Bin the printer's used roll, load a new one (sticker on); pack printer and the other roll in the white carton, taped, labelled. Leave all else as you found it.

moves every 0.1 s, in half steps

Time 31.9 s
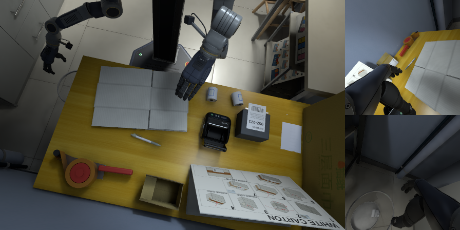C573 R359767400499600500441499419077t515501624i523593625m506593625r490541566l478539559e444695440 L525670335500600500559500581096t515512623i521394624m504394625r487393622l472396602e558687384

R500400502
R500400502
R500400500
R500400500
R498400500
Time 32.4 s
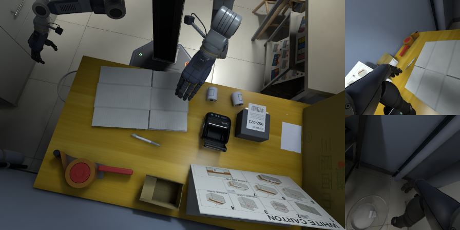C573 R359740400499600500441499419077t515501624i523593625m506593625r490541566l478539559e447695439 L525670335500600500559500581096t515512623i521394624m504394625r487393622l472396602e558687384

R500400500e475500511
R500402502
R500402504
R500400500
R500400500
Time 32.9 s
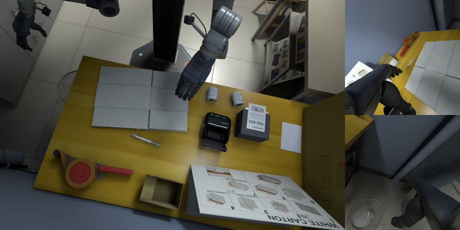C573 R359712400499600500441500419077t515501624i523593625m506593625r490541566l478539559e438695441 L525670335500600500559500581096t515512623i521394624m504394625r487393622l472396602e558687384

R500400500
R500400500
R500400500
R500400502
R500416502e432470510
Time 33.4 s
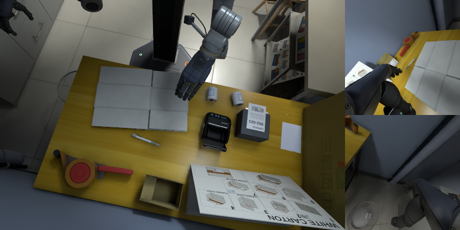C573 R358685400499600500441500419077t515501624i523593625m506593625r490541566l478539559e420689443 L524670335500600500559500581096t515512623i521394624m504394625r487393622l472396602e558687384

R502456502
R502488502
hold
hold
R502498500
R505492486498496502500
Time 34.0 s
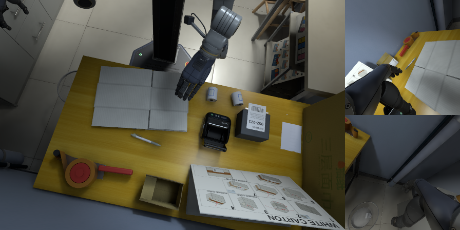C573 R358679400500600500441500419077t515501624i523593625m506593625r490541566l478539559e415687444 L524670335500600500559500581096t515512623i521394624m504394625r487393622l472396602e558687384

R514480457496490504500e484492497
R528464422494482508500e470484496
R548452391495474510500e459478488
R577448370493466510500e451470481
R608450360490460509500e447464475
